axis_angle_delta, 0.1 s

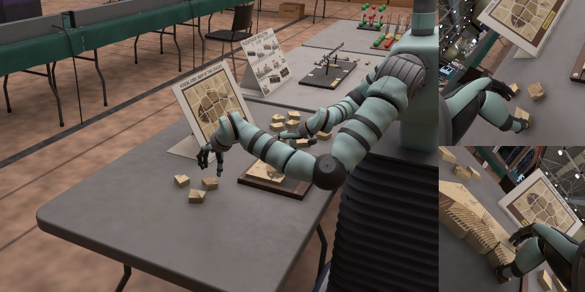R 411 48 43, 22 0 -98, 98 2 22, 53, tips 12 6 105, 18 71 105, 3 72 105. L 520 373 103, 1 -1 -100, -94 34 -1, 51, tips 13 -7 105, 18 -71 106, 3 -70 105. Base. Camera -55 1443 771, 41 -80 -44, -88 -47 2

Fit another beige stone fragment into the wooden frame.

right position: -0.3 0.0 0.1; gripper: 5.2; thumb: 0.0 0.0 0.0; index: 0.0 0.0 0.0; middle: 0.0 0.0 0.0
left position: 0.0 0.0 0.0; gripper: 5.2; thumb: 0.0 0.1 0.0; index: 0.0 0.0 0.0; middle: 0.0 0.0 0.0
base: 0.0 0.0 0.0
